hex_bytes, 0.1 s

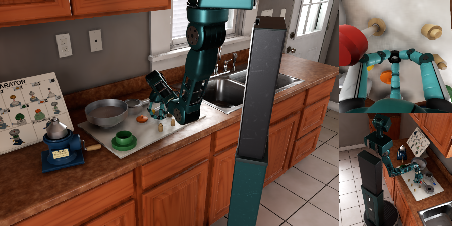R -47 715 1328, 0 100 0, -29 0 -96, 22, tips 0 -21 150, 15 9 149, -16 9 150. Base. Camera 752, 0 46 89, 100 -1 0

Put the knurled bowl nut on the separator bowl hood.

78089B742802800755F39800800800800800800800800800800800800
